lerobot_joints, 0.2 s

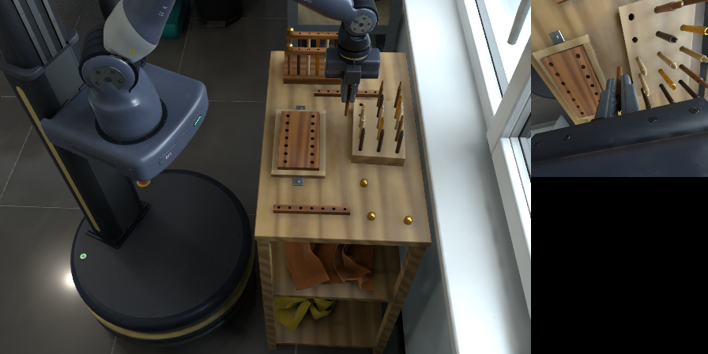R joints -32 44 80 0 56 97, 481 260 127, 1 0 -100, 91 41 0, 8. Torso joints 467. Base. Camera 749 -577 992, -31 51 -80, 88 47 -4
{"j1.pos": -31.7, "j2.pos": 44.1, "j3.pos": 80.1, "j4.pos": -0.2, "j5.pos": 55.5, "j6.pos": 97.4, "grip.pos": 7, "t1.pos": 466.7, "forward.pos": 0.0, "left.pos": 0.0, "turn_left.pos": 0.0}

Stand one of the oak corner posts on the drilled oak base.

{"j1.pos": -28.8, "j2.pos": 39.7, "j3.pos": 88.7, "j4.pos": -0.3, "j5.pos": 51.5, "j6.pos": 94.5, "grip.pos": 0, "t1.pos": 466.7, "forward.pos": -0.1, "left.pos": 0.1, "turn_left.pos": 0.0}
